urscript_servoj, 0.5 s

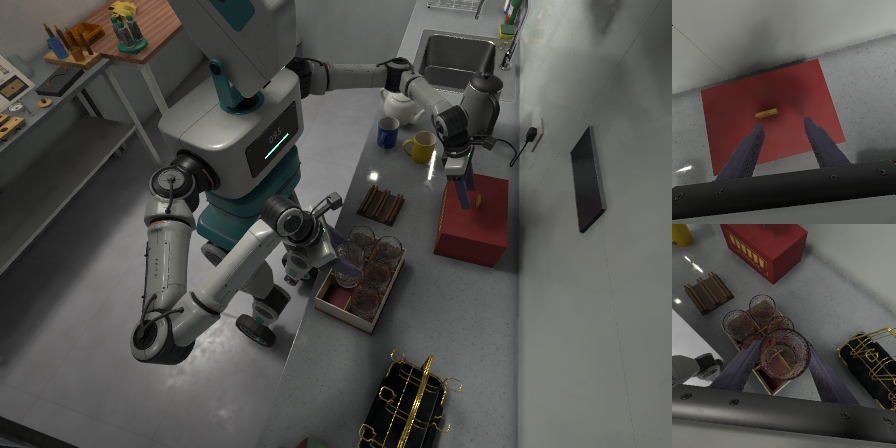R joints 75 55 -57 132 -97 83 26, 419 -125 251, 35 37 -86, 73 -68 0, 76. L joints 79 45 -72 92 -116 85 50, 609 261 181, 41 4 -91, 10 -100 0, 65. Torso joints 378. Base. Camera 611 -519 1000, -29 50 -81, 87 48 -1
servoj([1.3032, 0.9649, -0.9901, 2.2952, -1.6933, 1.4568, 0.4567]) # right
rq_move(103) # right
servoj([1.3842, 0.7811, -1.2576, 1.5995, -2.0227, 1.4782, 0.8695]) # left
rq_move(125) # left
set_torso([0.378])
set_base([0.000, 0.000, 0.0000])

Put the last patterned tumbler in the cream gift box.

servoj([1.1021, 1.1104, -1.0423, 2.4185, -1.8427, 1.2966, 0.4217]) # right
rq_move(121) # right
servoj([1.3913, 0.7422, -1.2596, 1.4343, -2.0606, 1.4529, 0.8689]) # left
